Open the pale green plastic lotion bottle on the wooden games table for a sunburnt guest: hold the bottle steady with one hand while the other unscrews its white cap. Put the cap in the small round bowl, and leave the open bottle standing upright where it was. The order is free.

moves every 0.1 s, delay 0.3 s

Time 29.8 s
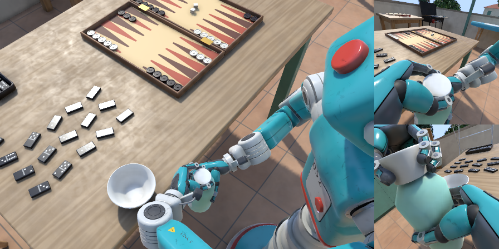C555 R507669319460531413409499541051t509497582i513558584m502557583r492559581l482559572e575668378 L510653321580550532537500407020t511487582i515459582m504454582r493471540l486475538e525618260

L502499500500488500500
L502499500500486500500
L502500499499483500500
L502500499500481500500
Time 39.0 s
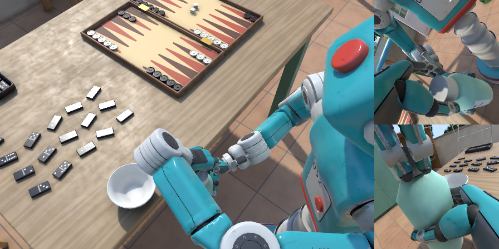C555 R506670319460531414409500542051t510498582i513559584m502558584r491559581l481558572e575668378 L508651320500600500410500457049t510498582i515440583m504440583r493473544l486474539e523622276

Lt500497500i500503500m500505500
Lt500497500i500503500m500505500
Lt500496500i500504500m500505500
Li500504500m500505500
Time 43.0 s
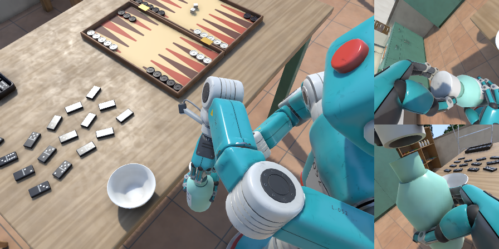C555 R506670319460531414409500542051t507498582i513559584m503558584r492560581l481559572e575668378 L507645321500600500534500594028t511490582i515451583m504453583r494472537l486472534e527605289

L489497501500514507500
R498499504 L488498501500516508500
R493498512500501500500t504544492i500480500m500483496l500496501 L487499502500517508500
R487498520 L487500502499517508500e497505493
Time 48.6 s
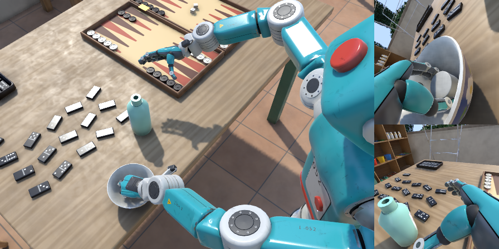C555 R480659400454553429416500554063t510475570i514587570m502588571r491588568l480583555e561623404 L467689329484598507589517458028t510490582i515451583m504453583r494472537l486472534e526637285

Lt500479495i500510497
hold
Lt500488498i500506499m500506498
Lt501499500i499500500m500501500
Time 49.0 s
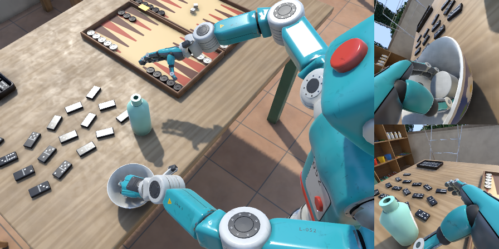C555 R480659400454553429416500554063t510475570i514587570m502588571r491588568l480583555e561622404 L468688329484598507589517458028t510490582i515451583m504453583r494472537l486472534e526636284

Lt501502500i499498500m500498500
Lt501504500i499496500m500496500
Lt501508500i499490500m500489500r500500501l500500501
Ll500501502
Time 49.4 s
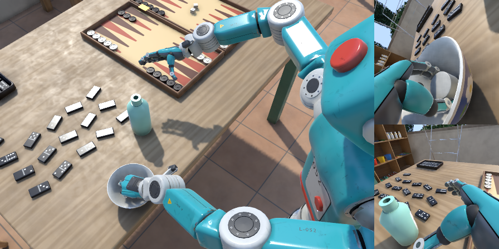C555 R480659400454553429416500554063t510475570i514587570m502588571r491588568l480583555e561622404 L468688329484598507589517458030t509491582i516451583m504452583r494472537l486472534e526636284

Lt500504500i500495500r500501504l500502504
Ll500501502
Lm500500499r500500502l501501502
Lr500501503l501500502
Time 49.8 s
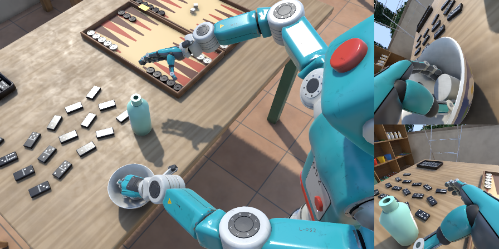C555 R480659400454553429416500554063t510475570i514587570m502588571r491588568l480583555e561622404 L468688329484598507589517458044t510496582i515442583m504443583r494472538l485472534e526636284

L503495498e501504498
L503487498t500501499r500500501l500500501e499501493
L505476498501500502500t500499500r500500501l500500501e497495486
L506464497502500505500e496490479
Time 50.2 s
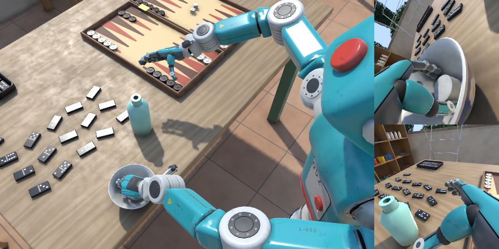C555 R480659400454553429416500554063t510475570i514587570m502588571r491588568l480583555e561622404 L468688329484598507589517458046t510497582i515441583m504442582r494473541l486474537e526636284

L508456496504500508500e497488474
L511455495506500513500e499489471
L514459494507500516500
L514467494508500517500
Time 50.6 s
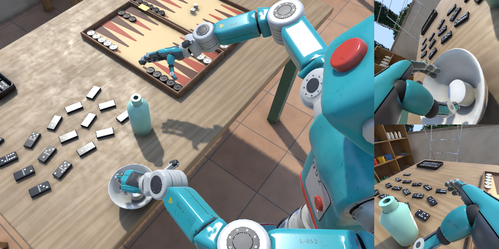C555 R480659400454553429416500554063t510475570i514587570m502588571r491588568l480583555e561622404 L468679328481598508588521458046t510497582i515441583m504442582r494473543l486474539e525635277

L513475494508500516500
L512481495507500514500
L510486496505500511500
L507490497504500509500
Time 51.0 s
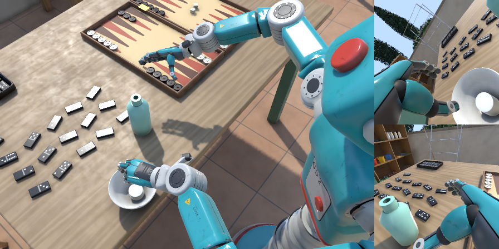C555 R480659400454553429416500554063t510475570i514587570m502588571r491588568l480583555e561622404 L472662326461590518582543462046t510497582i515441583m504442582r494474544l486474539e525632265

L505494497503501506500
L503497498
hold
hold
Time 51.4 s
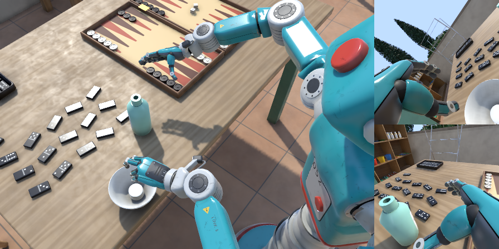C555 R480659400454553429416500554063t510475570i514587570m502588571r491588568l480583555e561622404 L476655325446580525573560466045t510497582i515441583m504442582r494474544l486474539e527635259

hold
hold
L500501500
hold
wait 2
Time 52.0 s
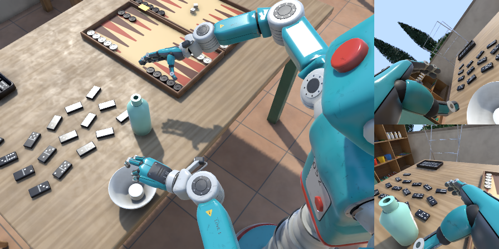C555 R480659400454553429416500554063t510475570i514587570m502588571r491588568l480583555e561622404 L476654325444579526571562466045t510497582i515441583m504442582r494474544l486474539e527636259

hold
hold
hold
hold
